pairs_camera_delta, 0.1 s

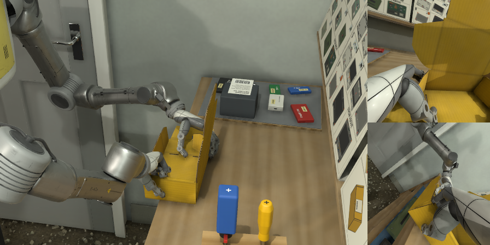R -59 176 1318, 43 73 53, 7 -61 79, 17, tips 15 30 133, 25 63 133, 7 63 131, -11 46 63. L 39 94 1475, 1 96 -29, -99 4 10, 61, tips 13 -17 129, 25 -93 135, 7 -94 135, -10 -44 71. Base. Camera 880, -1 -85 -53

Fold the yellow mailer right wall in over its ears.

R: position x=+0 y=+6 z=+1 rotation rx=+1.0 ry=-1.6 rz=-0.2 grip=-17 thumb thumb_x=+3 thumb_y=+39 thumb_z=-16 index index_x=-1 index_y=-11 index_z=-4 middle middle_x=-1 middle_y=-9 middle_z=-3 ring ring_x=+0 ring_y=-1 ring_z=-1 | L: position x=-4 y=+13 z=+4 rotation rx=+0.1 ry=+0.2 rz=-0.5 grip=+17 thumb thumb_x=-4 thumb_y=+19 thumb_z=+1 index index_x=-1 index_y=+5 index_z=+0 middle middle_x=-1 middle_y=+1 middle_z=+0 ring ring_x=+0 ring_y=+0 ring_z=+0 | base forward=+0 left=+0 turn_left=+0.0
